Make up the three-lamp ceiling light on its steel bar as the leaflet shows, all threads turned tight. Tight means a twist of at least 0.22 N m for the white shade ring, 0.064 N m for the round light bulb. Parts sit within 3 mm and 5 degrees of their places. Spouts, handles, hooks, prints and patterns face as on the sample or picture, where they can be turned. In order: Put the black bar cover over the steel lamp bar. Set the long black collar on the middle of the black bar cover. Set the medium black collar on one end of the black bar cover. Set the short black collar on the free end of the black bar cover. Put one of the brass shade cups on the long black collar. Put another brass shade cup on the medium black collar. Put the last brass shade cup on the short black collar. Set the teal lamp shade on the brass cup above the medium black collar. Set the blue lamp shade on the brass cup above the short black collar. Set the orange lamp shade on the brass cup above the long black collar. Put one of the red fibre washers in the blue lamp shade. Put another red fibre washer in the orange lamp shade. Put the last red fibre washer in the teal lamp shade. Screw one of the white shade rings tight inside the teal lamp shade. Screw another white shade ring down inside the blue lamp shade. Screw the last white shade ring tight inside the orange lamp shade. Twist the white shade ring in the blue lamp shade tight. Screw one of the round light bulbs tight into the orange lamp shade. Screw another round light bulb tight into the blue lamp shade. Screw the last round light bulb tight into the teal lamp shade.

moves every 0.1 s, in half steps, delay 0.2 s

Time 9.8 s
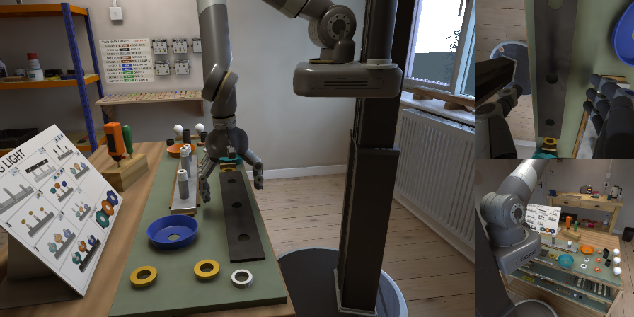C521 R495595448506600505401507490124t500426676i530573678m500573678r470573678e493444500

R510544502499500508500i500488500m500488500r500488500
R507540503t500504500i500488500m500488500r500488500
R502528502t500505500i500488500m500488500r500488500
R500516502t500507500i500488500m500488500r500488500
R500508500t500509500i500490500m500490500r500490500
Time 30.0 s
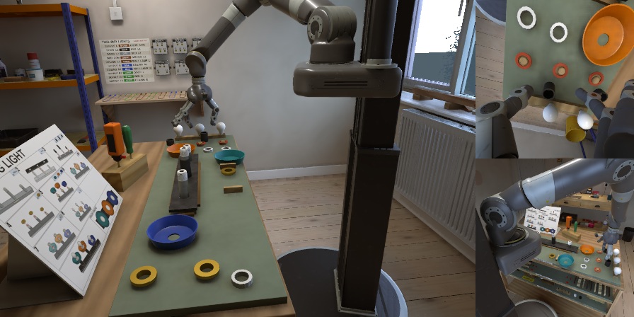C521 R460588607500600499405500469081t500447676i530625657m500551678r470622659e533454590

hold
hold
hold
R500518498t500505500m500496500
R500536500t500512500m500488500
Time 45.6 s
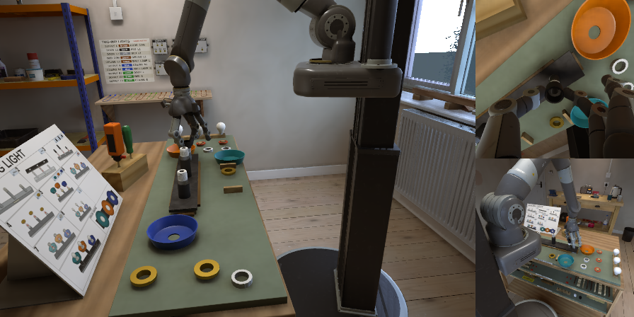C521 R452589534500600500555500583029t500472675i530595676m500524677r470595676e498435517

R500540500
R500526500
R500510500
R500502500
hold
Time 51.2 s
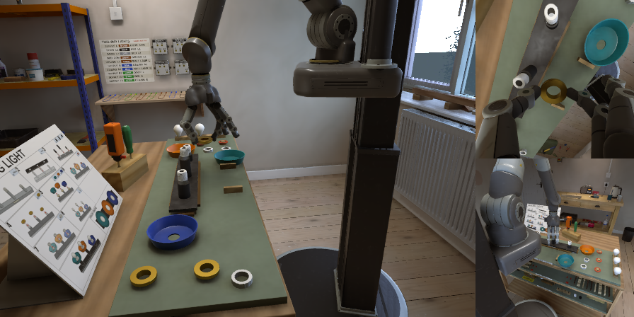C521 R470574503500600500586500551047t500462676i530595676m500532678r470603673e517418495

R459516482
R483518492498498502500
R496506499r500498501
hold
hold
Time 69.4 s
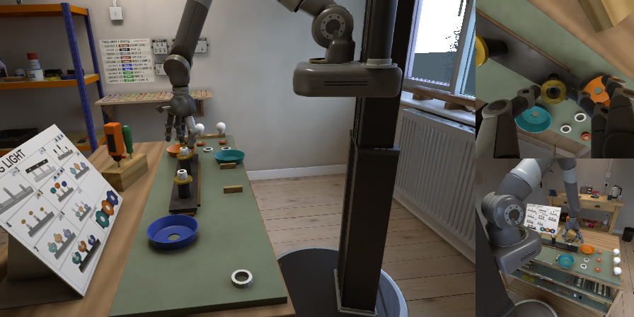C521 R451588534500600500442500582047t500461676i530595676m500531677r470595676e501433527

R500526500
R500514500
hold
hold
R502502502t500513497m500482495
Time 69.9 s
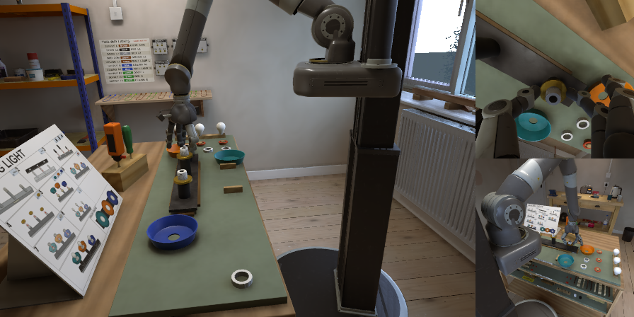C521 R451595534500600500442500582047t500461676i530595676m500531677r470595676e497438528

R500504502t500506499m500492498
R500504500t500499500m500501500
Rt500498500m500502500
Rt500497500m500502500
R500496500t500496500m500503500
R500482500t500490500i500511494m500512500r500511494
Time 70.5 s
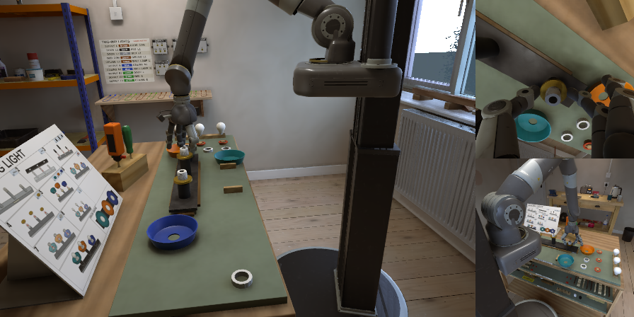C521 R451595534500600500442500582050t500460676i530595676m500533678r470595676e497439528

R504466501t500483500i500517491m500519500r500520489
R525454504500496500500t500477500i500517490m500525500r500520488
R550452511500492500500t500475500i500515490m500527500r500517488
R584478520500486500500t500475500i500513490m500527500r500511491
R611510524500482500500t500471499i500510492m500522500r500508494
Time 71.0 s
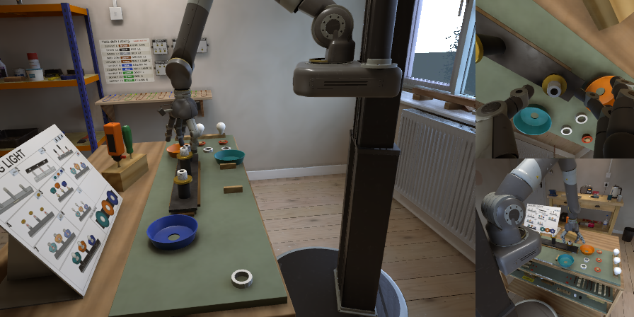C521 R453589535500600500441500581084t500444676i530610668m500552678r470612667e501433528

R621526526500482498500t500478500i500507495m500517501
R617524525500482498500t500488500m500513500r500502499
R596518518500484498500
R571514514500488500500t500498499m500503499
R535508507r500501499
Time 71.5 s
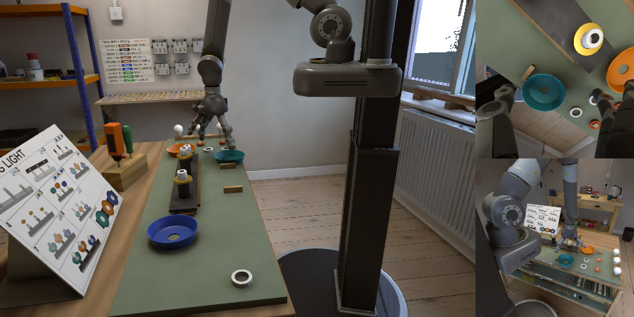C521 R482590541500600500429500571152t500409676i530625657m500587679r470625657e509425535

R510502502500500498500
Rt500499500
Rr500502498
R500504500t500505500m500496500
R500518500t500512500m500488500
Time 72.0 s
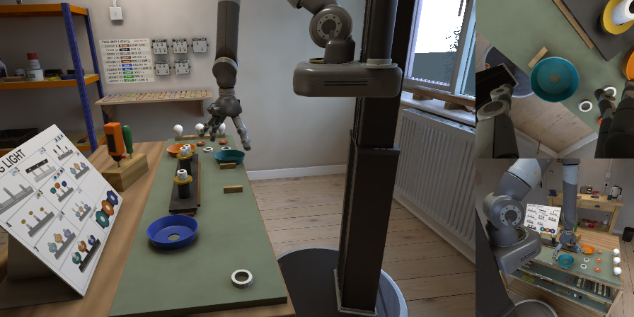C521 R492591543500600500426500567152t500407676i530624657m500590678r470623658e511425538

R500536500t500512500m500488500r500502498
R500550502t500510500m500489500
R500554502t500508500m500489500
R500542500t500507500m500489500
R500526500t500506500m500489500
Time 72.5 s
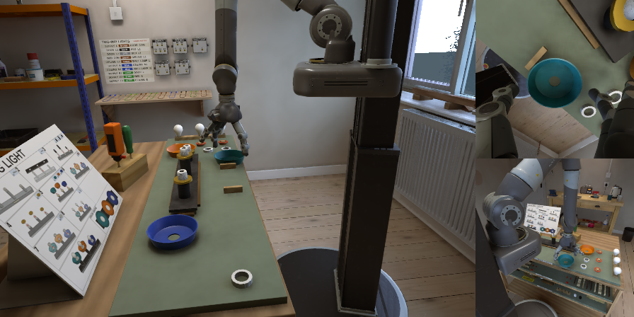C521 R492599543500600500426500567133t500420676i530625657m500576678r470622659e505432539

R500512500t500506499m500496500
Rt500499500
Rt500500501i500498501m500493501r500501499
Rt500505502i500494505m500485501r500497502
Rt500510502i500493506m500481501r500493505
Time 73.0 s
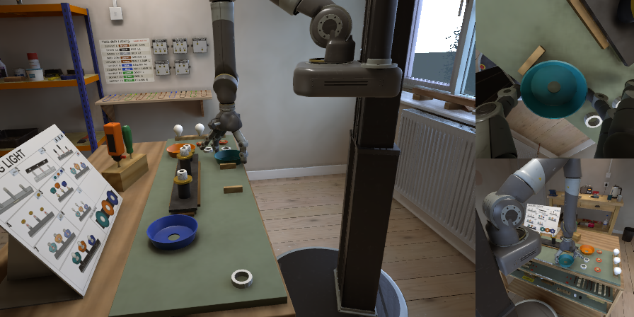C521 R492605543500600500426500567117t500425676i530624658m500566678r470622660e500438540

Ri500492506m500484500r500492506
Rt500515501i500492506m500481499r500495504
Rt500516501i500492506r500498501
Ri500492505
Rt500513501i500492505m500479500
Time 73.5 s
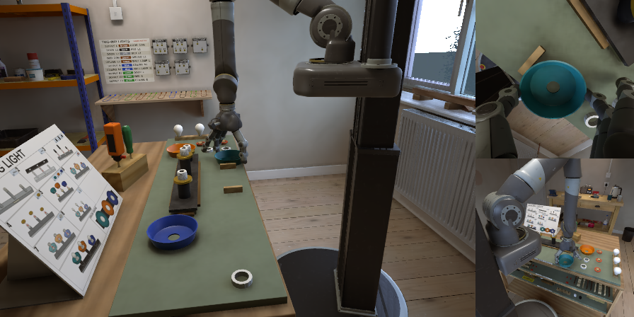C521 R492605543500600500426500567113t500427677i530612667m500563678r470608670e500438540

R500496500i500492505r500502498
R500480500i500492505
R500460498
R494432489
R490410473
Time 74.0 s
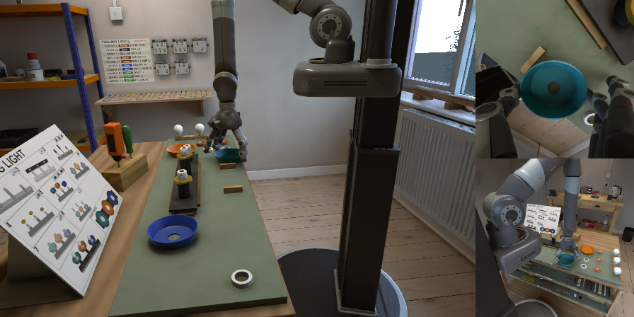C521 R492602543500600500426500567113t500428676i530601674m500564678r470602674e502436540

R480412444500498500500
R470426420e543446437
R461446403500496498500
R458462395
R456468391
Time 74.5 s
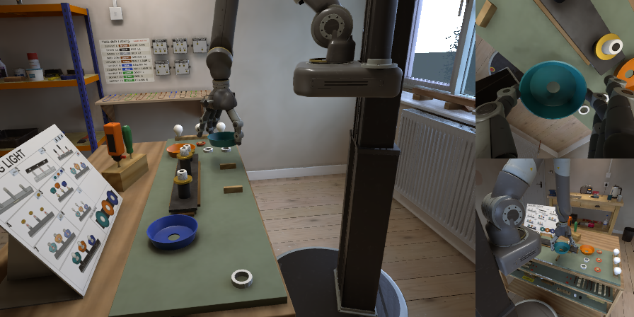C521 R486581529499600500425499566112t500428676i530599675m500563678r470602674e515419528

R455466389500496500500
R457466391
R457468391498496500500
R457468391
R458468393498498500500
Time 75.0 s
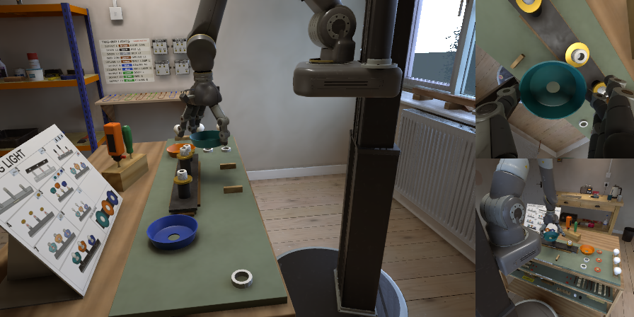C521 R474572499500600501423500564111t500428676i530599675m500563678r470602674e518415508

R457468391500496500500
R458476393
R462510405498498500500
R468542422498498500500
R481556454
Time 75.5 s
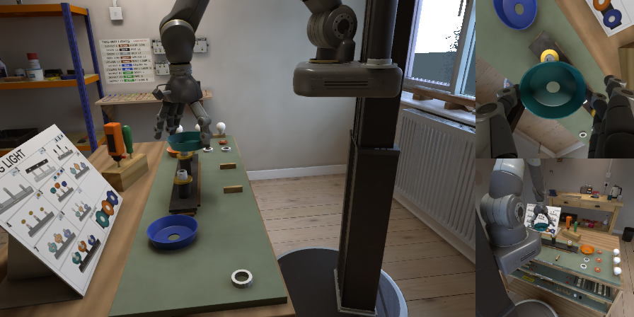C521 R463565468500600500421500562111t500428676i530599675m500563678r470602674e518416494

R493550483
R500528500e482516501
R500508502498498502500e495504507
Re501500504
hold
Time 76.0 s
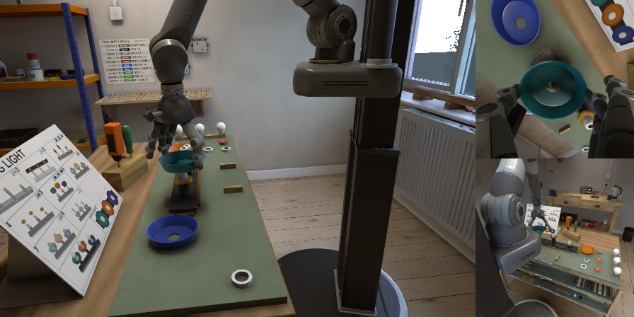C521 R459576460501600500421500561111t500428676i530599675m500563678r470602674e510426486

R500500502
R498508502
R498518502
R500520502
R500518500
